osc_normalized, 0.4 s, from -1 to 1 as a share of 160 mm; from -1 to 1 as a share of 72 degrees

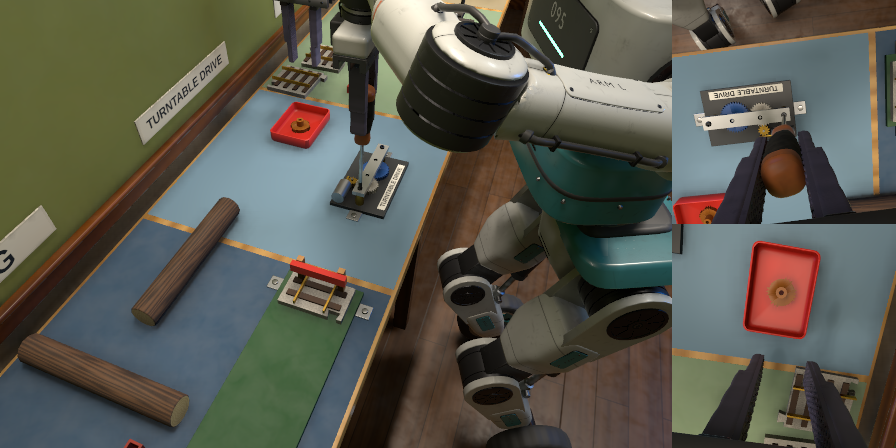R 499 -320 930, 0 0 -100, 92 -39 0, 40. L 399 -12 990, 0 0 -100, 37 93 0, 29. Base. Camera 450 640 1455, -1 -68 -73, -100 3 -2

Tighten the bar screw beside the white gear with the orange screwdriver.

[0.000, 0.000, 0.000, 0.000, 0.000, 0.000, 0.37, -0.002, -0.001, 0.053, 0.001, -0.001, 0.026, 1.00, 0.000, 0.000, 0.000]
